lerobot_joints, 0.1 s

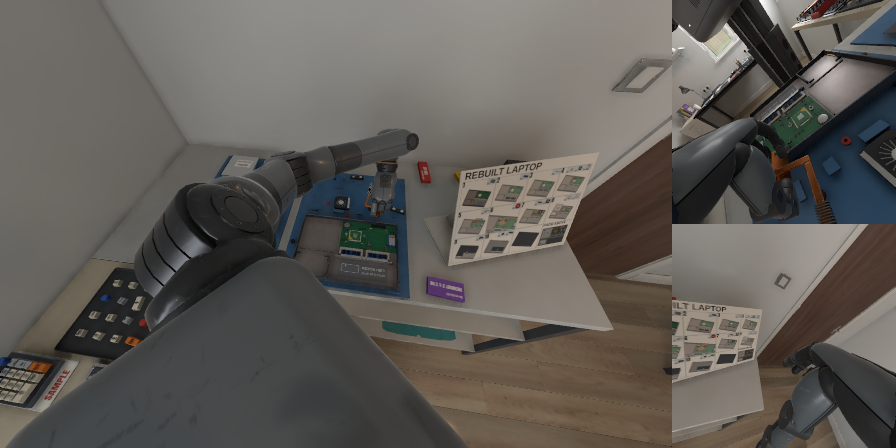R joints 59 74 -26 98 -108 88 -149, 582 -241 429, 0 0 -100, 100 0 0, 96, tips 17 -13 122, 29 106 123, 6 107 125, -18 107 121. L joints 41 46 -36 66 90 -104 -122, 536 323 57, 4 -1 -100, 76 65 3, 16, tips 17 -23 108, 26 -67 109, 6 -45 63, -13 -42 57. Torso joints 737. Base. Head 48 55. Camera 99 54 661, 39 43 -82, 74 -68 0
{"right_j1.pos": 59.0, "right_j2.pos": 74.4, "right_j3.pos": -26.2, "right_j4.pos": 98.2, "right_j5.pos": -107.6, "right_j6.pos": 87.6, "right_j7.pos": -148.6, "right_grip.pos": 100, "right_thumb_x.pos": 16.8, "right_thumb_y.pos": -12.7, "right_thumb_z.pos": 121.9, "right_index_x.pos": 29.1, "right_index_y.pos": 106.0, "right_index_z.pos": 123.5, "right_middle_x.pos": 5.6, "right_middle_y.pos": 107.0, "right_middle_z.pos": 124.6, "right_ring_x.pos": -18.0, "right_ring_y.pos": 106.8, "right_ring_z.pos": 121.1, "left_j1.pos": 40.5, "left_j2.pos": 45.9, "left_j3.pos": -36.1, "left_j4.pos": 65.8, "left_j5.pos": 90.1, "left_j6.pos": -103.9, "left_j7.pos": -121.8, "left_grip.pos": 17, "left_thumb_x.pos": 17.1, "left_thumb_y.pos": -23.3, "left_thumb_z.pos": 108.1, "left_index_x.pos": 25.8, "left_index_y.pos": -67.2, "left_index_z.pos": 109.3, "left_middle_x.pos": 5.6, "left_middle_y.pos": -44.6, "left_middle_z.pos": 63.3, "left_ring_x.pos": -13.5, "left_ring_y.pos": -42.3, "left_ring_z.pos": 56.9, "t1.pos": 736.7, "forward.pos": 0.0, "left.pos": 0.0, "turn_left.pos": 0.0, "pan.pos": 47.5, "tilt.pos": 54.7}

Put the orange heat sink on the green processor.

{"right_j1.pos": 58.8, "right_j2.pos": 74.4, "right_j3.pos": -26.2, "right_j4.pos": 98.3, "right_j5.pos": -107.6, "right_j6.pos": 87.4, "right_j7.pos": -148.5, "right_grip.pos": 100, "right_thumb_x.pos": 16.8, "right_thumb_y.pos": -12.7, "right_thumb_z.pos": 121.9, "right_index_x.pos": 29.1, "right_index_y.pos": 105.9, "right_index_z.pos": 123.5, "right_middle_x.pos": 5.6, "right_middle_y.pos": 107.0, "right_middle_z.pos": 124.6, "right_ring_x.pos": -18.0, "right_ring_y.pos": 106.8, "right_ring_z.pos": 121.1, "left_j1.pos": 41.6, "left_j2.pos": 49.0, "left_j3.pos": -43.2, "left_j4.pos": 71.0, "left_j5.pos": 91.9, "left_j6.pos": -105.6, "left_j7.pos": -130.2, "left_grip.pos": 1, "left_thumb_x.pos": 18.2, "left_thumb_y.pos": -29.1, "left_thumb_z.pos": 105.5, "left_index_x.pos": 24.8, "left_index_y.pos": -59.2, "left_index_z.pos": 106.1, "left_middle_x.pos": 5.6, "left_middle_y.pos": -44.7, "left_middle_z.pos": 63.2, "left_ring_x.pos": -13.3, "left_ring_y.pos": -41.6, "left_ring_z.pos": 57.4, "t1.pos": 737.8, "forward.pos": 0.0, "left.pos": 0.0, "turn_left.pos": 0.0, "pan.pos": 47.4, "tilt.pos": 54.7}
